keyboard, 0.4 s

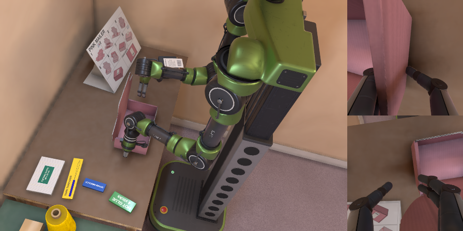R 23 1227 1092, -1 100 -1, -23 -1 -97, 53, tips 0 -36 146, 12 35 147, -12 34 147. L -34 1348 807, -5 96 29, -19 27 -94, 3, tips 0 8 142, 12 -13 145, -12 -12 146. Base. Camera 1372, 11 79 61, 99 -14 0

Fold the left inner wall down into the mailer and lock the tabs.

R> x1 L> d1 f1 s2 i10 e2 j2 x3
